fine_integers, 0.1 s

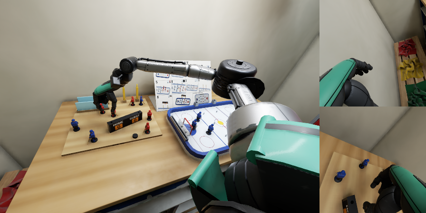R 560 -227 118, 0 0 -100, 75 66 0, 20, tips 15 22 125, 15 71 126, 7 44 74, -10 41 66, -21 39 60. L 314 463 233, 0 0 -100, -100 0 0, 96, tips 15 12 123, 21 -106 124, 4 -106 125, -13 -107 122, -28 -104 102. Base. Head -46 29. Camera 127 -65 439, 54 -63 -56, -71 -70 10
55998,-22696,11762,12924,28584,-14,2024,1521,2223,12469,1520,7136,12574,657,4357,7401,-990,4060,6599,-2147,3886,5964,31409,46278,23291,22203,-22216,-1,9600,1502,1201,12308,2111,-10567,12423,396,-10621,12530,-1255,-10690,12155,-2815,-10438,10221,0,0,0,-7991,5007

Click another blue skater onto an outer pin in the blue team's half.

59164,-18066,11243,10879,29394,99,1989,1508,2199,12467,1555,7118,12573,572,4304,7364,-1003,4076,6509,-2123,3888,5979,31408,46283,23287,22200,-22216,7,9600,1502,1201,12308,2111,-10567,12423,396,-10621,12530,-1255,-10690,12154,-2815,-10438,10221,4,9,1,-7961,5000
